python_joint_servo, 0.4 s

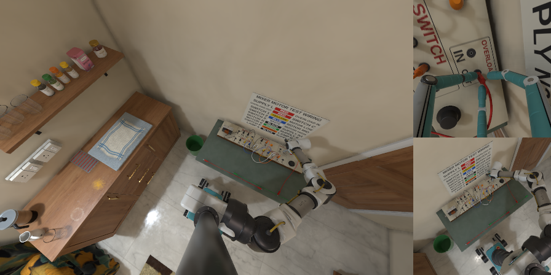R joints 75 41 -109 63 78 -48 77, 722 -421 834, 26 -9 -96, 68 -69 24, 21, tips 0 -16 199, 14 9 200, -15 9 200. Torso joints 488. Base. Camera 31 18 1991, 37 20 -91, 46 -89 -1
arm.servo_j([1.304, 0.711, -1.897, 1.103, 1.355, -0.843, 1.347])
arm.gripper.move(0.021)
arm.move_thumb(0.000, -0.016, 0.199)
arm.move_index(0.014, 0.009, 0.200)
arm.move_middle(-0.015, 0.009, 0.200)
torso.move(0.488)
base.move(0.000, 0.000, 0.000)

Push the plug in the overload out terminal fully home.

arm.servo_j([1.290, 0.673, -1.832, 0.974, 1.537, -0.887, 1.149])
arm.gripper.move(0.000)
arm.move_thumb(0.000, -0.007, 0.200)
arm.move_index(0.006, 0.004, 0.200)
arm.move_middle(-0.007, 0.004, 0.200)
